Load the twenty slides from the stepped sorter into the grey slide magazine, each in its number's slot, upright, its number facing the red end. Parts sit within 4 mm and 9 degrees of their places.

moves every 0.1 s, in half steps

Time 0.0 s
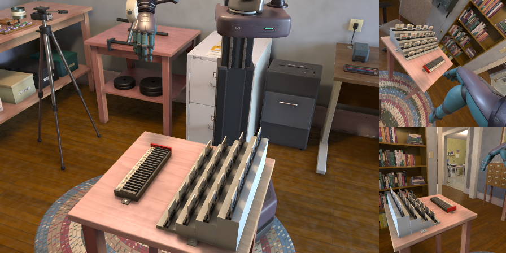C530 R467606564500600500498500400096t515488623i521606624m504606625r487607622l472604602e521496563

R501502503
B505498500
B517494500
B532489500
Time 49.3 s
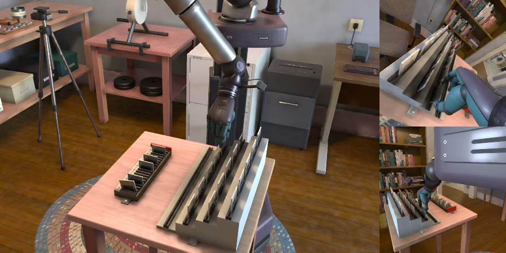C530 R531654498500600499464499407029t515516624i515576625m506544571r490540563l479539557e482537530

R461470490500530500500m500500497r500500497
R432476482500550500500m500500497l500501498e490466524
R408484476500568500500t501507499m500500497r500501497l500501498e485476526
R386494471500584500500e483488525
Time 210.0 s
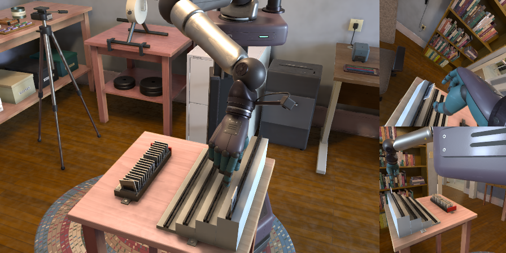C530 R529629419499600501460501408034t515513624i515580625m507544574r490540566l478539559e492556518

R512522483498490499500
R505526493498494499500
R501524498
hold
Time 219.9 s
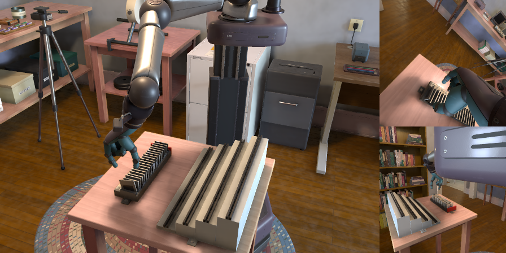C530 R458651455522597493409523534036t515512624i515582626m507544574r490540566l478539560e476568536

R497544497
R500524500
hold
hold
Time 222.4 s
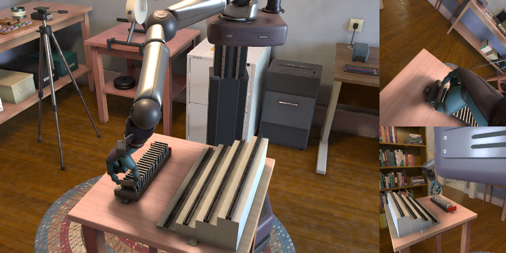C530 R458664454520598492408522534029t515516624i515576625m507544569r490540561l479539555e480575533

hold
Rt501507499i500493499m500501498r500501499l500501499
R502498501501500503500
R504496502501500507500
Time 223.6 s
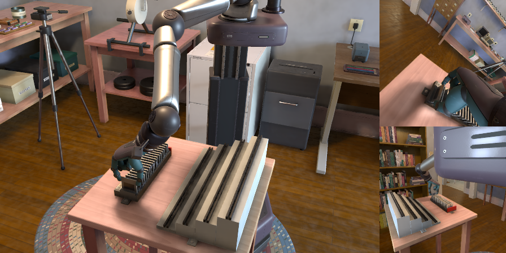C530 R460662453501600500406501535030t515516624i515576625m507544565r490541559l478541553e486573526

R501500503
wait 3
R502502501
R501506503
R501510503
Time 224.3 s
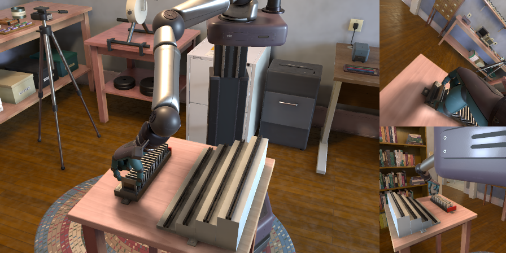C530 R460662453501600500406501535030t515516624i515576625m507544565r490541559l478541553e486573526

R501514503
R502514501
R501516503
R501514503
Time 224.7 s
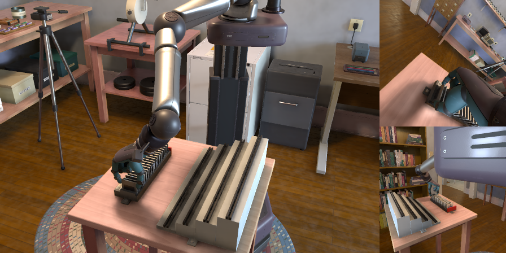C530 R460664453501600500406501535030t515516624i515576625m507544565r490541559l478541553e487574526

hold
hold
Rt499507499i501493499r500501499
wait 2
Rt500504500i501496500
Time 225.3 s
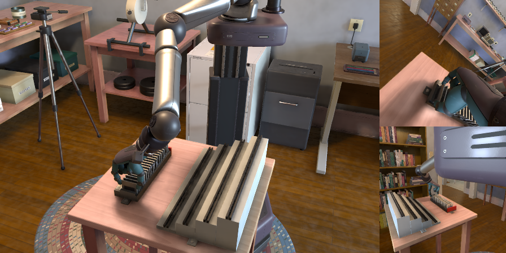C530 R460665453501600500406501535030t515516624i515576625m507544565r490542558l478541553e487575526

R500498500t500501500i500499500
R500488500t501498500i500502500
R502476501t501497500i500503500
R509454499t500497500
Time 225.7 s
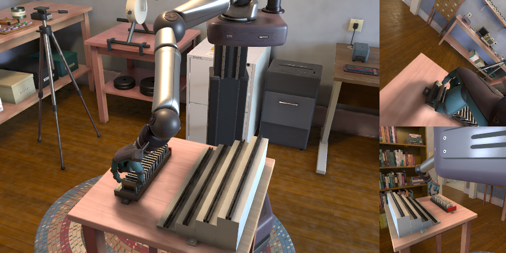C530 R460663453501600500406501535033t515513624i515578625m507544565r490542558l478541553e487574526

R519436495t500499500i500502500r500499501e485466505
R536420487m500499504r500499504l500500502
R550416484i500501500m500500506r500499504
R554414481m500500506r500500504l501498503
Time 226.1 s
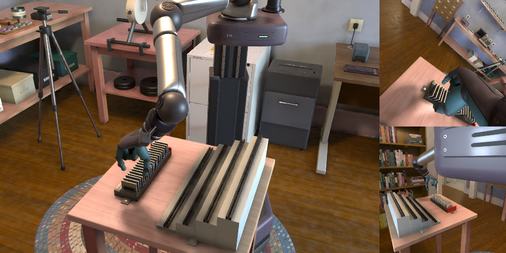C530 R466649451500600500406501534034t515513624i515580625m507544570r490541561l478541555e484567526

R549420486m500500505r500501503l501498503
R534436491r500500502l500500503
R519456495r500500502l500500503
R507476499
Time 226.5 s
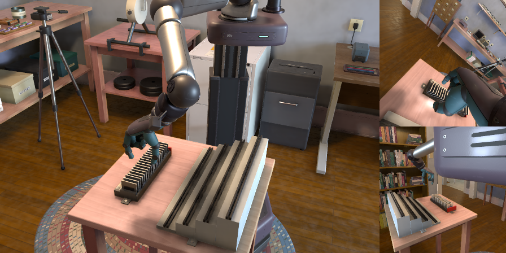C530 R472639449500600500406500535034t515513624i515580625m507544574r490541564l478540558e485560525

R504490502r500500502
Rr500499501
Rr500499501
hold
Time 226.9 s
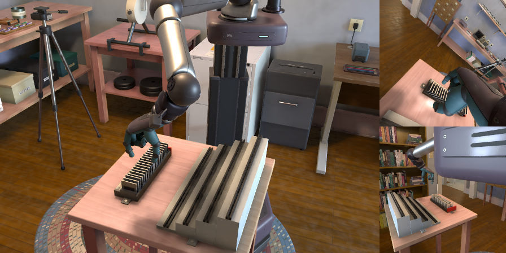C530 R472638449501600500406501535034t515513624i515580625m507544574r490540566l479539559e484560525

hold
hold
hold
hold
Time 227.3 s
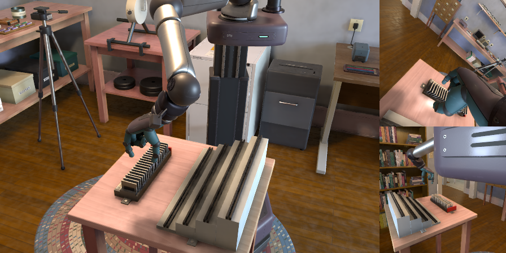C530 R472638449501600500406501535034t515513624i515580625m507544574r490540566l479539559e484560525

hold
hold
hold
hold
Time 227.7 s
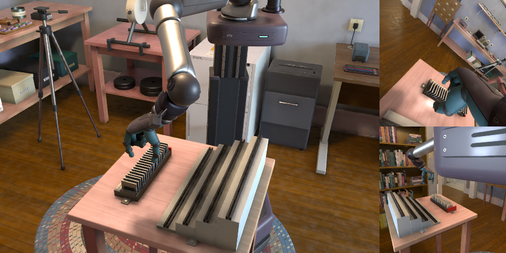C530 R472638449501600500406501535034t515513624i515580625m507544574r490540566l479539559e484560525

done
